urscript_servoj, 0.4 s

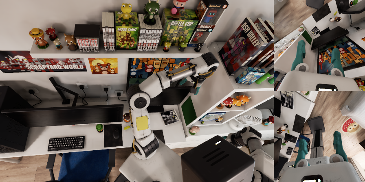R joints -4 3 -4 122 0 54 0, 386 -178 607, 0 0 -100, 0 -100 0, 72. L joints 77 36 114 88 146 -106 -148, 387 179 833, 0 0 -100, 0 100 0, 72. Torso joints 974. Camera -142 179 1474, 44 25 -86, 63 -77 10
servoj([-0.0687, 0.0607, -0.0702, 2.1378, 0.0064, 0.9452, -0.0053]) # right
rq_move(0) # right
servoj([1.3380, 0.6319, 1.9857, 1.5299, 2.5464, -1.8455, -2.5900]) # left
rq_move(0) # left
set_torso([0.974])

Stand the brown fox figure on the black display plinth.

servoj([-0.0687, 0.0582, -0.0702, 2.1379, 0.0061, 0.9468, -0.0049]) # right
servoj([1.4453, 0.6417, 2.0465, 1.6440, 2.3709, -1.8230, -2.6588]) # left
rq_move(50) # left
